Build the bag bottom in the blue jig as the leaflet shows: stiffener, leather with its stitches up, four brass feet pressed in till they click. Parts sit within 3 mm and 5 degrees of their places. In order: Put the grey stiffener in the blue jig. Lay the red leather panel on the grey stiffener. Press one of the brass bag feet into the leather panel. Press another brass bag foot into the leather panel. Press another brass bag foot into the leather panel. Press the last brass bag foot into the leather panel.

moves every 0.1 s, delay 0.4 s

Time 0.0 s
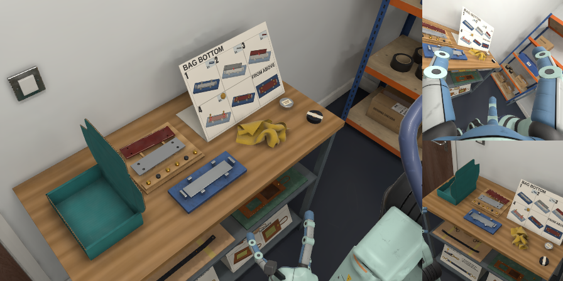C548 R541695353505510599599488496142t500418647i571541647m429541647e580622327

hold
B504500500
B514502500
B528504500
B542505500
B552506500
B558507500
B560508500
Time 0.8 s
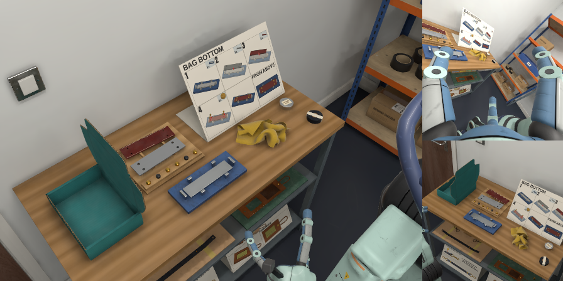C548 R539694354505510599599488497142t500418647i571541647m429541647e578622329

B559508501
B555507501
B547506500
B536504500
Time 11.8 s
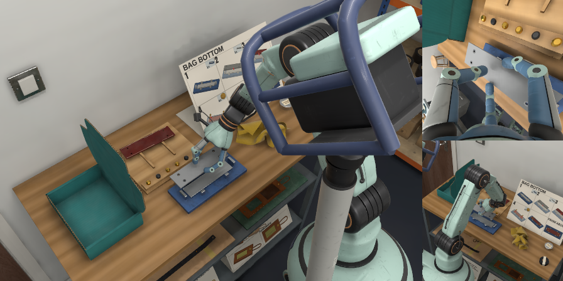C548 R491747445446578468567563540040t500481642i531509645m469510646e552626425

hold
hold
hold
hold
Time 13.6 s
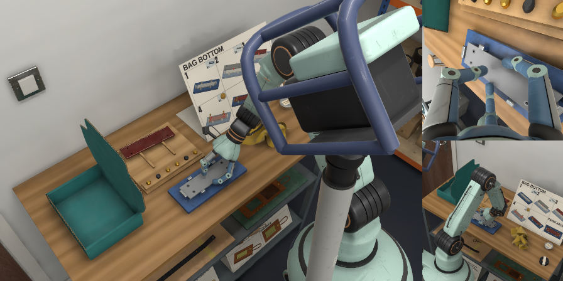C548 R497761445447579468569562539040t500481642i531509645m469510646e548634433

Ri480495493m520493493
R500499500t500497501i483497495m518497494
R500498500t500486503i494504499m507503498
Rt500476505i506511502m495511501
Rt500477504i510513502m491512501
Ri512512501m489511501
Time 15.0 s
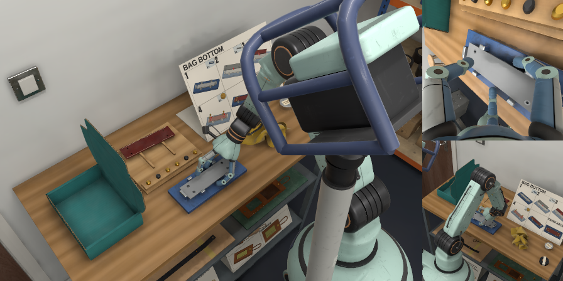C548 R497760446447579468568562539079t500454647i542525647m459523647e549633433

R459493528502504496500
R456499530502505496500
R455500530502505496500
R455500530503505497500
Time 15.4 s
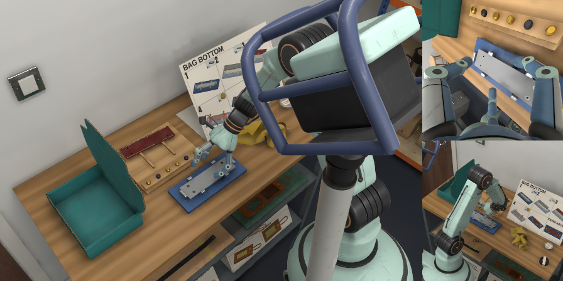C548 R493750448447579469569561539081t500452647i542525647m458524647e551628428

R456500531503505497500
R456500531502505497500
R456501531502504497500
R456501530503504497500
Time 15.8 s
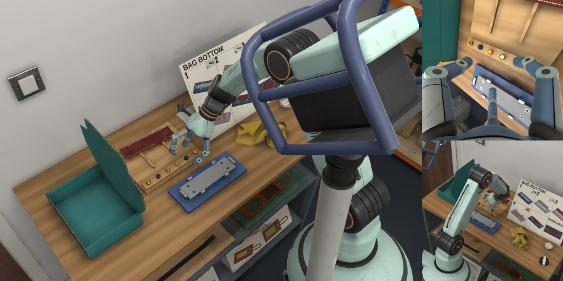C548 R474748461451583474575555536081t500452647i542525647m458524647e543634430

R458502528503505497500
R464505525503505497500
R474508518502503498500
R486511509
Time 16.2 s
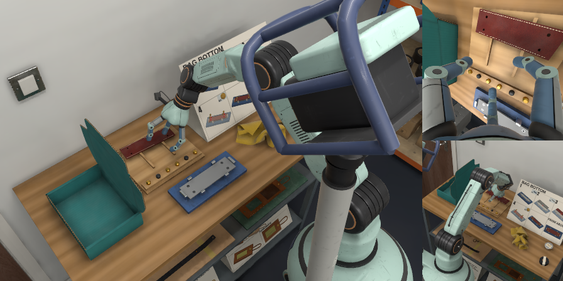C548 R455748474454587479580550532081t500452647i542525647m458524647e533646435

R495511504
hold
hold
hold
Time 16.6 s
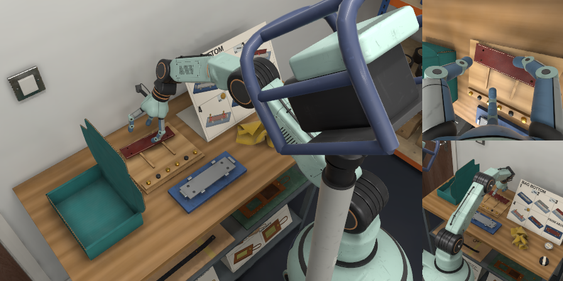C548 R440750484458589484585545529081t500452647i542525647m458524647e524661439

hold
hold
R500507500
R500514500
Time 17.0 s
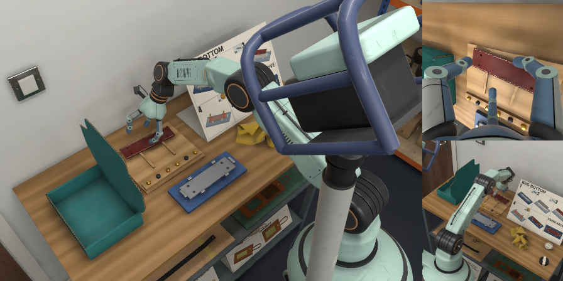C548 R439753485457589485584545529081t500452647i542525647m458524647e523664440

R501518500500499501500
R501518500
R501516500
R500513500t500506500i495497500m505497500
R500508500t500512500i490494500m510494500
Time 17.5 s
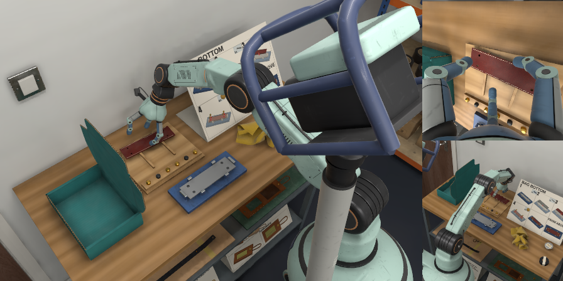C548 R439756485457589485584545529081t500452647i542525647m458524647e523665440

R500504500t500512500i490494500m510494500
R500502500t500512500i490494500m511494500
Rt500501499i498499499m502500499
Rt500503498i491496497m509497497
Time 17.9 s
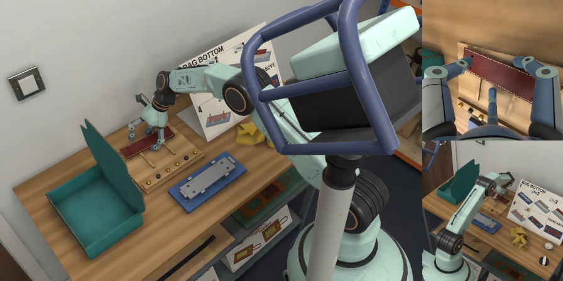C548 R439763485457589485584546530079t500453647i542524647m459524647e522669441

Rt500508497i483492495m516493495
Rt500514496i478489493m522489493
hold
Rt500510497i477492492m523493493
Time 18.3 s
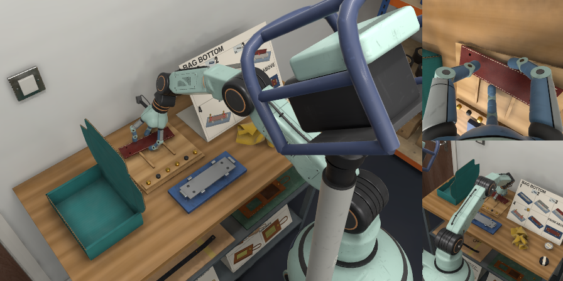C548 R439764486457589485584546530059t500466647i536519647m465518647e522669441

Ri478494493
Rt500503499
hold
hold
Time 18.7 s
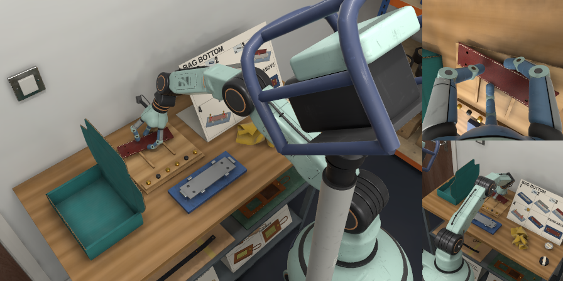C548 R439764486457589485584546530045t500477643i532511645m468511645e522669441

hold
R500494500
R500487500
R500475500m524495492
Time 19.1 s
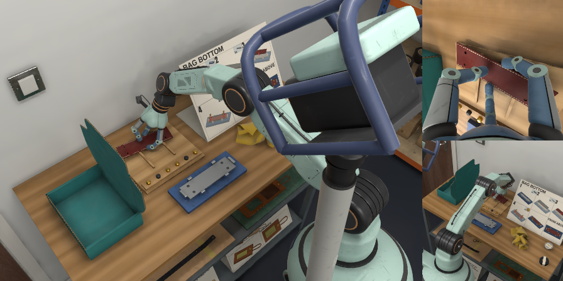C548 R439764486457589485584546530040t500483641i531509644m467510646e522669441

R501466499
R510465492500499499500
R521471484500498499500
R531483476500496499500
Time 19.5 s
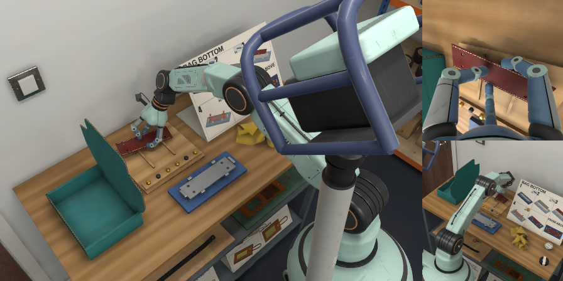C548 R439760485457589485584546530040t500483641i530508644m467510646e522668441

R538494470500495499500
R542499467500496499500
R542500467500496499500
R543500467500495498500
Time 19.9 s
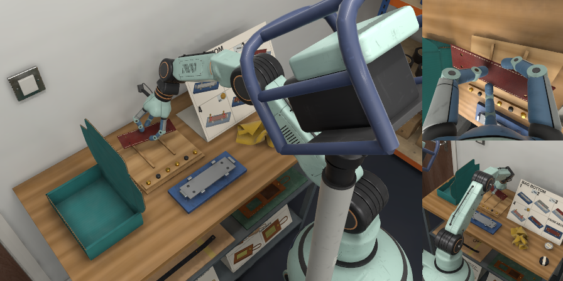C548 R445747481457589484583545531040t500483641i530508644m467510646e527655437

R542500468500495498500
R542499468500495498500
R541499468500495498500
R541500467500495498500
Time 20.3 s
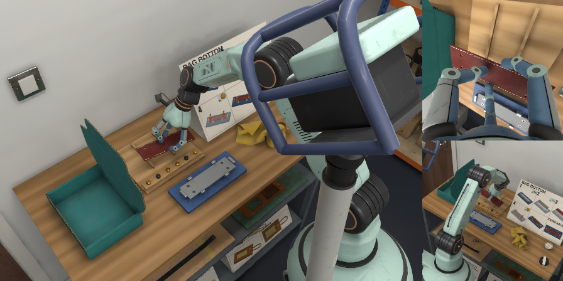C548 R463746467459590483582544537040t500483641i530508644m467510646e536639430

R539501469500496499500
R533507475499496499500
R524513482499497499500
R513515490
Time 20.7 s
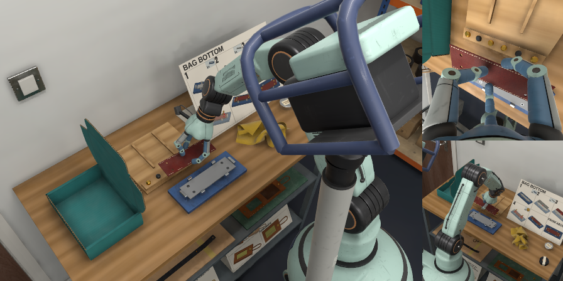C548 R482746453462590481580543543040t500483641i530508644m467510646e545628422

R505513496500499499500
R501508499
R500503500
hold
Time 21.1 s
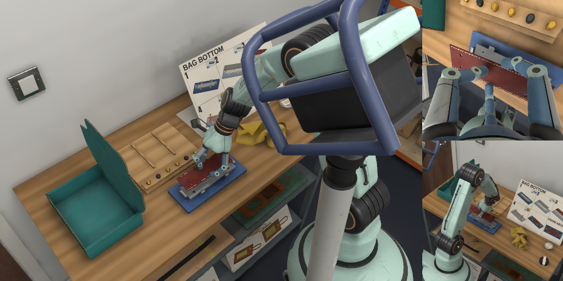C548 R494750443463591479578542546040t500483641i530508644m467510646e551623418

hold
hold
hold
R499504503499501496500
R499508506497502491500
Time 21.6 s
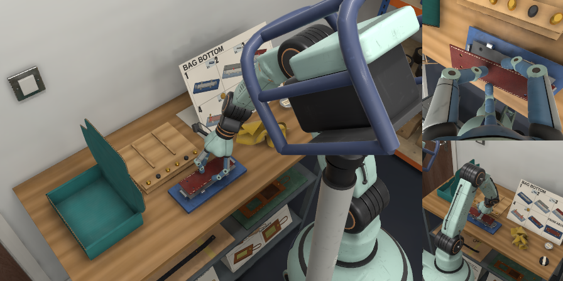C548 R495752443464591479578542547040t500483641i530508644m467510646e550624419

R499511508495503487500
R499513509495503486500
R500513506498502491500
R500512502
R500511500
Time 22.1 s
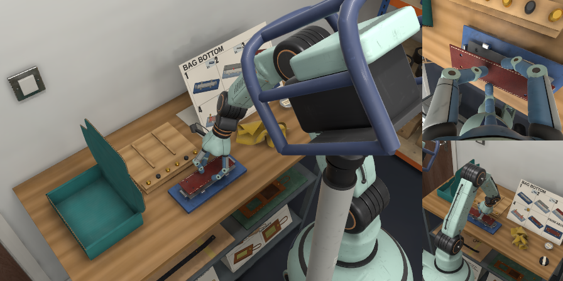C548 R495755444472593477582536544040t500483641i530508644m467510646e547626421

R500509500
R500505500
Ri480498494
R500501500
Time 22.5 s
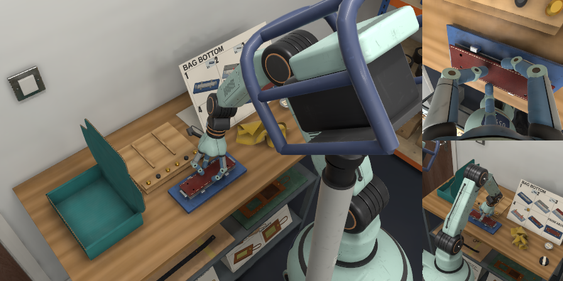C548 R495760446482595474587528541040t500483641i530508644m467510646e542631425

hold
hold
R500501500
Rt500499501i483494495m522492492
R500500500t500492503i491499498m514496496
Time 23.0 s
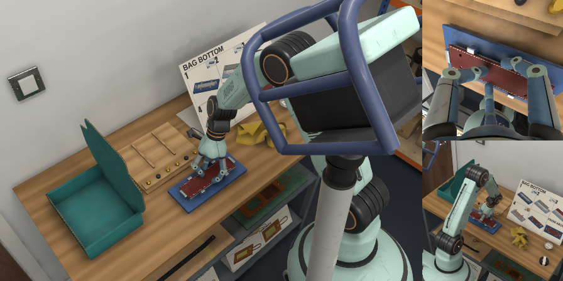C548 R495762446482595474587528541039t500483641i530508644m466510646e541632426

R500499500t500478505i505507502m499505500
Rt500472504i514513502m490511500
Rt500478502i515514502m488512500
Ri510514501m489511500
Ri502508500m498508500
R500499500t500494500i505508500m497506500
R500495500t500484500i516513499m489509500
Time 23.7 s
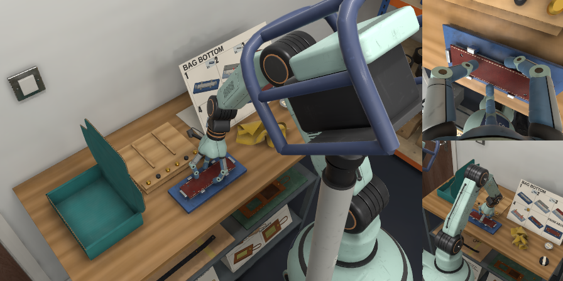C548 R495762446481595474587528541065t500459646i537514646m462515646e541632426

R500489500i518514499
R500481500i511507500m492505500
R500476500t500497500i502500500
R500479500i497497500
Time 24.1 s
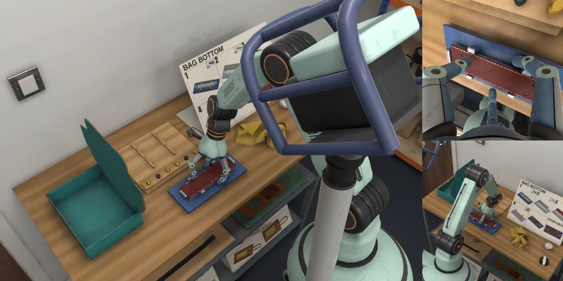C548 R495761446481595475587528541086t500449646i544525646m455525646e542632426

R500487500i497498500
R500494500
hold
hold
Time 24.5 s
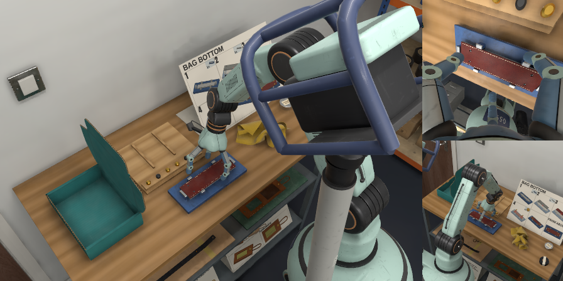C548 R495753446481595475587528541113t500436646i557533646m445531647e545628422

hold
Rt500497501i503501501m497502501
Rt500491501i508504501m491505501
Rt500489502i513507501m487507501
Rt500489500i512507499m488507499
Rt500490499i508505499
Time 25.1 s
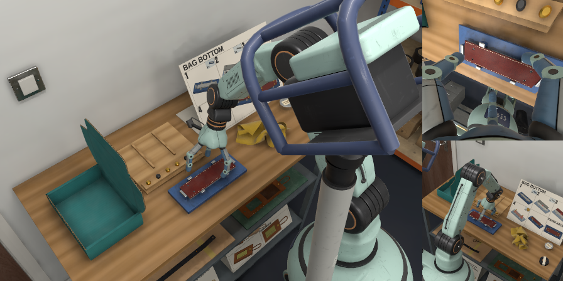C548 R495750446481595475587528541111t500436646i555532646m445532647e546626421

hold
Ri501501500m498501500
hold
R498500500t500507500i493496500m507496500
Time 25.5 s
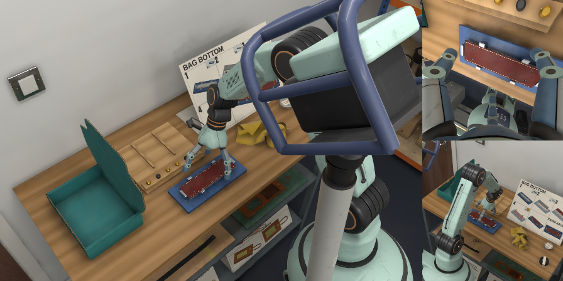C548 R495750446481595475587528541141t500423648i569540647m431540647e546626421

R494500499500501499500t500513500i489493500m511494500
R487501497502503498500i490494500
R475501494504504496500t500509500i490494500m509495500
R464502492505505495500t500506500i490494500m510494500
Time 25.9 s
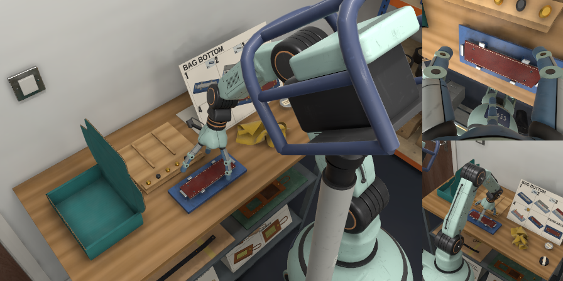C548 R495750446481595475587528541142t500418647i571541646m429541647e546626421

R456503490506507494500t500505500i490494500m510494500
R452503489507508493500t500505500i490494500m510494500
R450503488508508493500t500507500i490494500m510494500
R451503488508508493500t500508500i490494500m510494500
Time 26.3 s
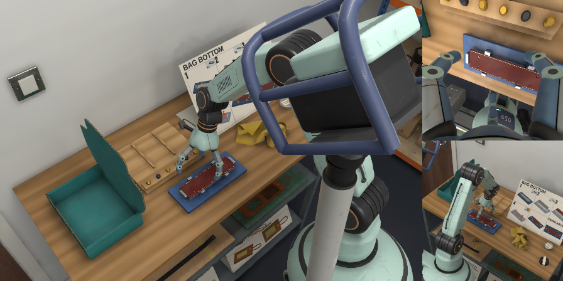C548 R487751445484597479590523538118t500433647i557533647m442534647e543627419

R455503489508509494500t500508499i490494497m510494498
R460505490508508494500t500508500i490494493m510494494
R470512493505505496500t500509500i490494490m510494490
R481517496502503499500t500509500i489494489m511494488
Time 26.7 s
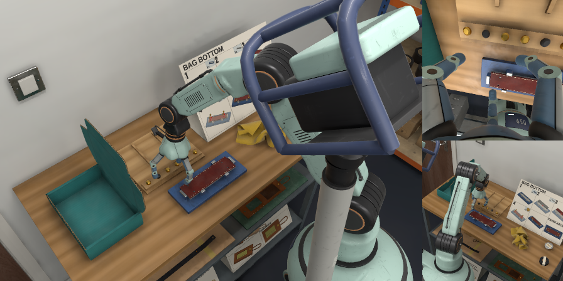C548 R467752440493599490595509529094t500440647i545526647m454526647e531633415

R491517498t500511494i490494492m510494491
R497513499t500512491i490495496m510495496
Rt500512489i492495499m509495499
Rt500512491i495497500m505497500
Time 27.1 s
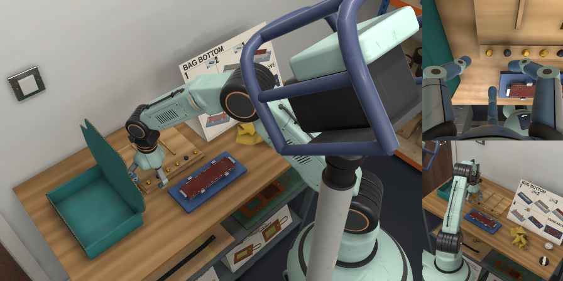C548 R451756436501600499598500520066t500451647i532518638m468518639e519643412

Rt500509495i495497500m505497500
Rt500507498
Rt500505499
Rt500505499
